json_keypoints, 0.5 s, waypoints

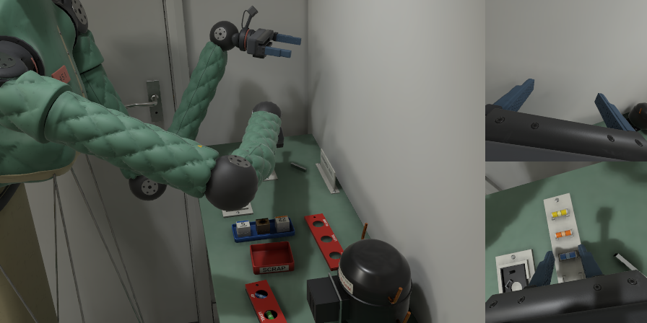R 631 257 37, -9 47 -88, 98 19 0, 44. L 728 298 374, 96 -28 -11, -28 -96 3, 110. Camera 679 -1462 986, -6 87 -49, 100 4 -5
{"right": {"points": [642.1, 200.4, 142.3, 599.9, 251.1, 37.2, 662.4, 263.2, 37.1]}, "left": {"points": [613.7, 330.9, 386.4, 710.4, 235.3, 375.7, 746.2, 360.2, 371.8]}}

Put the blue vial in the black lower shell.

{"right": {"points": [641.7, 203.0, 129.8, 607.6, 255.3, 24.6, 654.4, 264.2, 24.6]}, "left": {"points": [613.8, 331.2, 386.4, 710.4, 235.4, 375.7, 746.3, 360.3, 371.8]}}
